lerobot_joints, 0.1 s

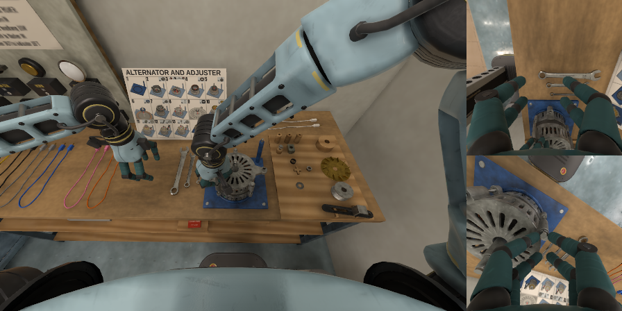R joints 140 -12 -132 110 -48 34 145, 364 62 131, 15 8 -99, -48 87 0, 11, tips 18 -14 131, 19 13 130, -19 11 131, -19 -11 131. L joints 108 72 -108 128 -86 86 54, 379 260 164, 1 0 -100, 100 0 1, 55, tips 19 35 132, 19 -36 131, -19 -35 131, -19 35 131. Torso joints 740. Base. Head 0 54. Camera 126 2 578, 58 0 -81, 0 -100 0
{"right_j1.pos": 140.0, "right_j2.pos": -11.8, "right_j3.pos": -131.7, "right_j4.pos": 109.6, "right_j5.pos": -48.3, "right_j6.pos": 33.6, "right_j7.pos": 145.3, "right_grip.pos": 10, "right_thumb_x.pos": 18.5, "right_thumb_y.pos": -14.1, "right_thumb_z.pos": 130.5, "right_index_x.pos": 18.6, "right_index_y.pos": 13.0, "right_index_z.pos": 130.1, "right_middle_x.pos": -18.6, "right_middle_y.pos": 10.8, "right_middle_z.pos": 130.8, "right_ring_x.pos": -18.6, "right_ring_y.pos": -11.0, "right_ring_z.pos": 130.9, "left_j1.pos": 108.2, "left_j2.pos": 72.4, "left_j3.pos": -107.7, "left_j4.pos": 127.9, "left_j5.pos": -86.3, "left_j6.pos": 86.2, "left_j7.pos": 54.3, "left_grip.pos": 49, "left_thumb_x.pos": 18.7, "left_thumb_y.pos": 35.5, "left_thumb_z.pos": 131.5, "left_index_x.pos": 18.6, "left_index_y.pos": -35.6, "left_index_z.pos": 131.3, "left_middle_x.pos": -18.6, "left_middle_y.pos": -35.2, "left_middle_z.pos": 131.1, "left_ring_x.pos": -18.6, "left_ring_y.pos": 34.6, "left_ring_z.pos": 131.1, "t1.pos": 740.1, "forward.pos": 0.0, "left.pos": 0.0, "turn_left.pos": 0.0, "pan.pos": 0.1, "tilt.pos": 54.4}

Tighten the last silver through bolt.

{"right_j1.pos": 139.3, "right_j2.pos": -9.8, "right_j3.pos": -130.5, "right_j4.pos": 109.8, "right_j5.pos": -49.4, "right_j6.pos": 35.0, "right_j7.pos": 140.5, "right_grip.pos": 12, "right_thumb_x.pos": 18.5, "right_thumb_y.pos": -14.5, "right_thumb_z.pos": 131.5, "right_index_x.pos": 18.6, "right_index_y.pos": 14.4, "right_index_z.pos": 130.6, "right_middle_x.pos": -18.6, "right_middle_y.pos": 14.8, "right_middle_z.pos": 130.8, "right_ring_x.pos": -18.6, "right_ring_y.pos": -14.1, "right_ring_z.pos": 130.9, "left_j1.pos": 108.2, "left_j2.pos": 72.4, "left_j3.pos": -107.7, "left_j4.pos": 127.9, "left_j5.pos": -86.3, "left_j6.pos": 86.2, "left_j7.pos": 54.3, "left_grip.pos": 49, "left_thumb_x.pos": 18.7, "left_thumb_y.pos": 36.1, "left_thumb_z.pos": 131.4, "left_index_x.pos": 18.6, "left_index_y.pos": -35.5, "left_index_z.pos": 131.4, "left_middle_x.pos": -18.6, "left_middle_y.pos": -35.1, "left_middle_z.pos": 131.3, "left_ring_x.pos": -18.6, "left_ring_y.pos": 34.3, "left_ring_z.pos": 131.2, "t1.pos": 740.2, "forward.pos": -0.1, "left.pos": 0.1, "turn_left.pos": 0.0, "pan.pos": 0.0, "tilt.pos": 54.4}
